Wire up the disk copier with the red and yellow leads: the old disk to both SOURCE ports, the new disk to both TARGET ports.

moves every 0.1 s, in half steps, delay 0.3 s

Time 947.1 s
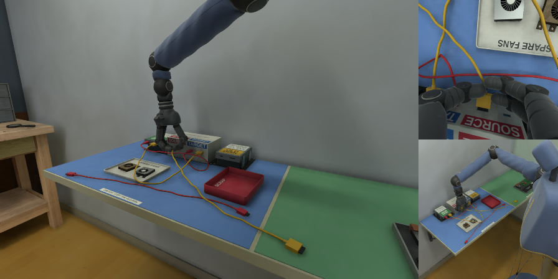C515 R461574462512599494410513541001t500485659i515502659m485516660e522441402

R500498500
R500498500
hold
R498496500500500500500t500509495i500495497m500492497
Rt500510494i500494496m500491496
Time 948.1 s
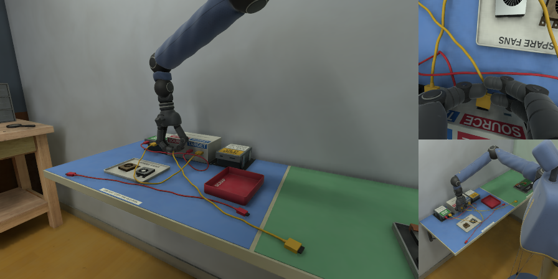C515 R462575463512599494409513540000t500486659i515502659m485515660e522441402

R503494505t500509495i500495497m500492497
R505498503t500507496i500497498m500494497
R505496505t500504498i500498499m500496499
R504496507
R504496507
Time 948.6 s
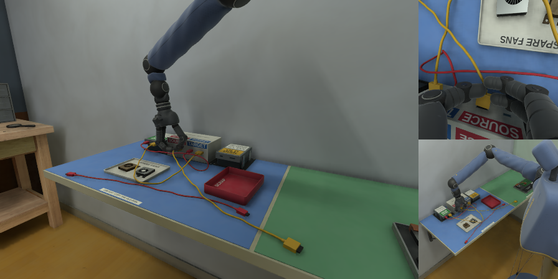C515 R462575464520598490411522539000t500485659i515502659m485514660e514437408

R504496507
R504496507
R504496507
hold
hold
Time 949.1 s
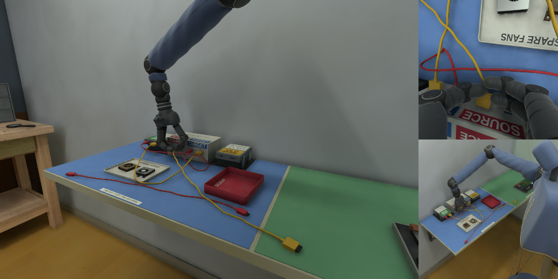C515 R463575465520598490411522539001t500485659i515502660m485515660e514437408

R501498504t500505497m500495498
R498498500t500502498i500504500m500498499
Rt500494500i500514500m500504499
Rt500490499i500515499m500509499
Rt500490500i500516500m500509500
R499496498t500491501i500512501
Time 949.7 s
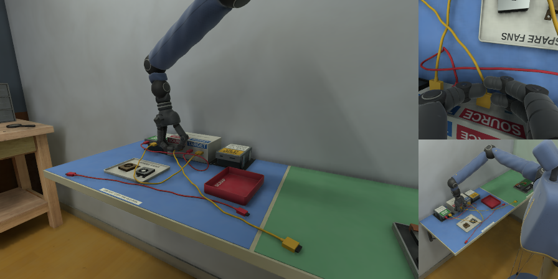C515 R463575465520598490411522539001t500485660i515502660m485515660e514437408

R497496495t500494501
R495494495t500498500
Rt500501499
hold
Rt500502500
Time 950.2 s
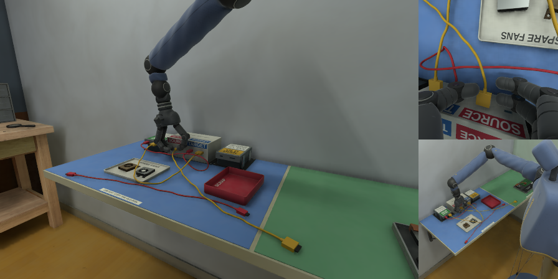C515 R463575465520598490411522539028t500473659i515522660m485524660e514437408

hold
R497494497e495498503
R490476489500492500500e493468502
R480458481501482502500e494446500
R463456474501470502500e496452499
R446468468501462504500e496474501
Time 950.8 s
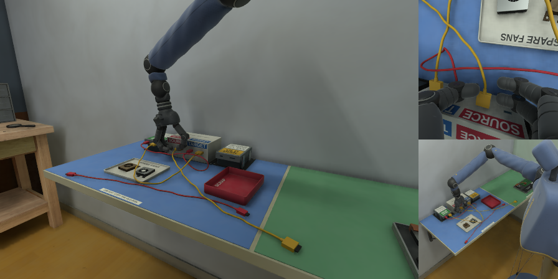C515 R462574465520598490410522539027t500474659i515524660m485524660e514436408

R437486465501456504500e491486504
R434494469501456504500e490498506
R434502469499456504500e494518507
R435500471499456506500e494518507
R434504469499456506500e487508509
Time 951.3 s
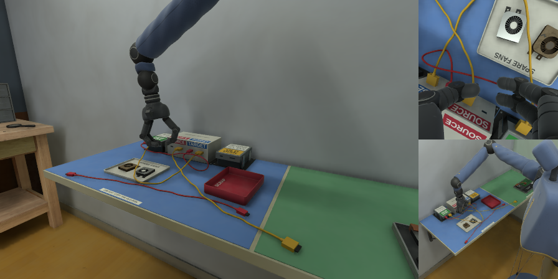C515 R451567458518598498402518509027t500474659i515524660m485524660e512425408

R434504469499456506500e481502512
R432502468499456506500
R434500469499456506500
R435502471497456503500
R435502471497456503500
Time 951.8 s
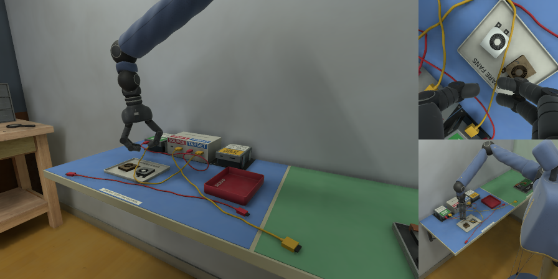C515 R434568450513599504406514469027t500474659i515524660m485524660e508427410

R433504471497456505500e471502515
R434504469497456505500
R433502471497456503500
R434502469495456503500
R433502471495456503500
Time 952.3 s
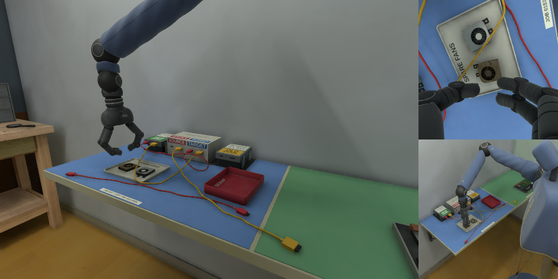C515 R417569442507600505425509434027t500475659i515524660m485524660e501427415

R435502471495456505500e465502516
R433502471495456503500
R433502473495456503500
R433504471495456503500
R437508472495458503500
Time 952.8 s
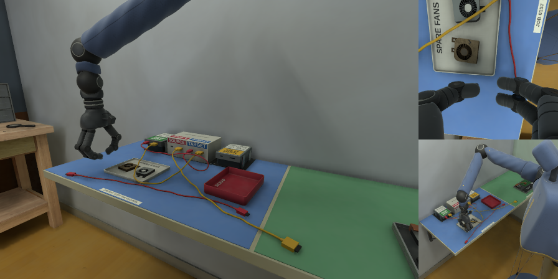C515 R400571435502600503457504410027t500475659i515524660m485524660e490427420

R444514476496460501500e448508518
R453518480496466501500
R470524488498474500500
R485530492498482500500
R495518497498490500500
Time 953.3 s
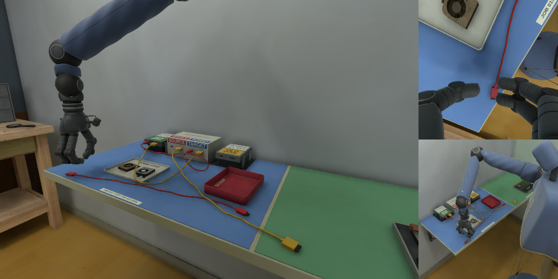C515 R384573428500600500495500400027t500475659i515524660m485524660e476428425

R499504498
hold
hold
R499508489501506502500
R501520482501510502500
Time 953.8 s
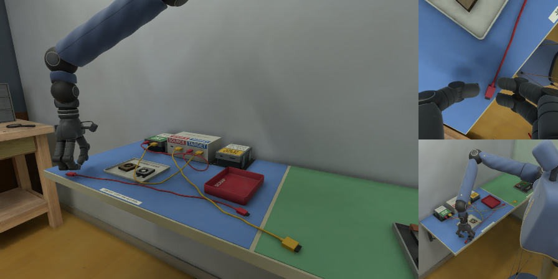C515 R381578427501600498506498400027t500475659i515524660m485524660e471431426

R503528480502508500500
R501526486500504500500
R500520492500502500500
R499514496
R499508498
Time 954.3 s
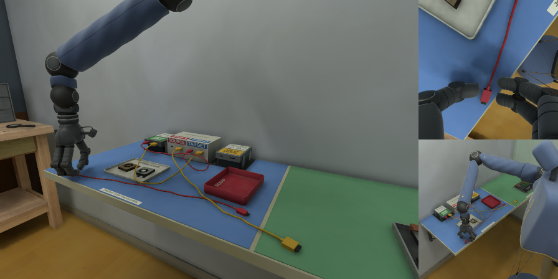C515 R382583424499600499501499400027t500475659i515524660m485524660e472435426

hold
hold
Rt500504500i500496500m500496500
Rt500505500i500495500m500495500
Ri500495500m500495500
Rt500503500i500495500m500495500
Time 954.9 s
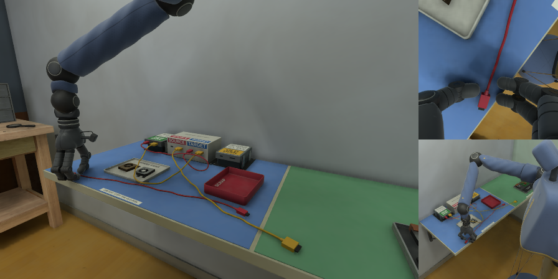C515 R382586423499600498500499400027t500475659i515524660m485524660e472438426

Rt500503500i500495500m500495500
Rt500503500i500495500m500495500
Rt500503500i500495500m500495500
Rt500504500i500495500m500495500
Rt500504500i500495500m500495500
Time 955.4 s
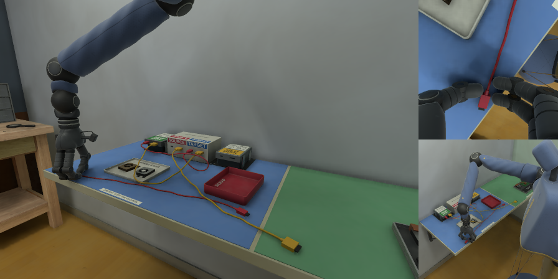C515 R382586423499600499500499400013t500481659i515516660m485516660e472438426

Rt500499500i500495500m500501500
Ri500495500
Ri500495500
Ri500495500
Rt500503499i500499499m500497499
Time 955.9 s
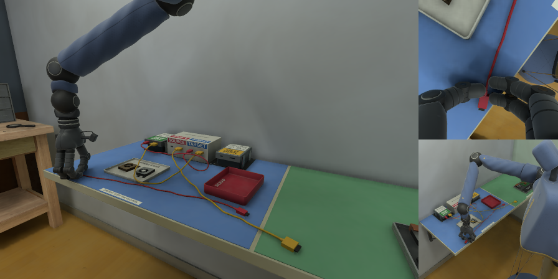C515 R382586423499600499500499400005t500483659i515509660m485513660e472438426

Rt500508497i500497498m500494498
Rt500511495i500495496m500491496
Rm500493497
Ri500494497m500493497
Rt500508496
